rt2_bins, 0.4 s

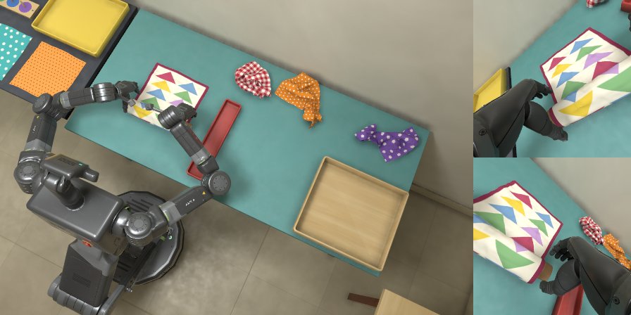R 533 -123 96, -17 0 -98, 98 2 -17, 60, tips 15 9 124, 21 84 126, 4 85 125, -13 85 122, -28 88 109. L 524 117 96, -14 0 -99, -99 -1 14, 91, tips 15 5 125, 21 -99 126, 4 -103 125, -12 -102 122, -28 -101 104. Base. Camera 75 -577 1626, 26 11 -96, 42 -91 1

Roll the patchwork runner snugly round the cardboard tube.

0 129 143 124 128 139 128 58 128 123 128 128 133 128 128 132 128 128 132 128 128 132 126 132 129 124 128 144 129 50 128 122 129 129 135 127 128 134 128 128 135 128 128 133 130 128 128 128
